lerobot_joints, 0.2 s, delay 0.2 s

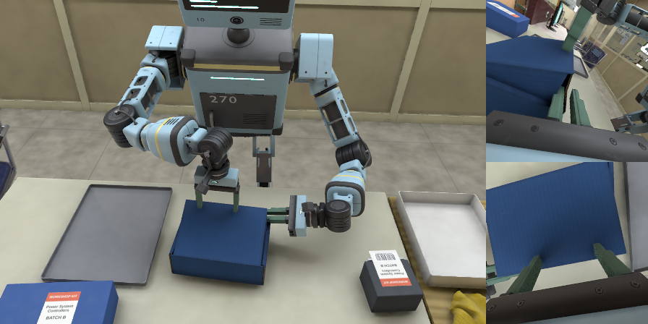R joints 106 14 -76 85 78 -100 74, 527 -30 155, 0 0 -100, -8 -100 0, 90. L joints 58 29 -30 81 116 -78 -65, 508 104 103, -13 -97 -19, -96 8 27, 12. Torso joints 401. Base. Camera 1314 71 934, -78 -3 -62, -5 100 1
{"right_j1.pos": 106.4, "right_j2.pos": 14.0, "right_j3.pos": -76.4, "right_j4.pos": 85.3, "right_j5.pos": 78.4, "right_j6.pos": -99.6, "right_j7.pos": 73.7, "right_grip.pos": 82, "left_j1.pos": 58.2, "left_j2.pos": 29.0, "left_j3.pos": -30.2, "left_j4.pos": 81.0, "left_j5.pos": 115.7, "left_j6.pos": -78.0, "left_j7.pos": -64.9, "left_grip.pos": 11, "t1.pos": 400.6, "forward.pos": 0.0, "left.pos": 0.0, "turn_left.pos": 0.0}

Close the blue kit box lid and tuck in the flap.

{"right_j1.pos": 105.2, "right_j2.pos": 14.4, "right_j3.pos": -76.9, "right_j4.pos": 86.1, "right_j5.pos": 77.5, "right_j6.pos": -98.6, "right_j7.pos": 74.2, "right_grip.pos": 82, "left_j1.pos": 58.5, "left_j2.pos": 30.6, "left_j3.pos": -28.6, "left_j4.pos": 79.8, "left_j5.pos": 117.2, "left_j6.pos": -80.5, "left_j7.pos": -65.8, "left_grip.pos": 11, "t1.pos": 400.6, "forward.pos": 0.0, "left.pos": 0.0, "turn_left.pos": 0.0}
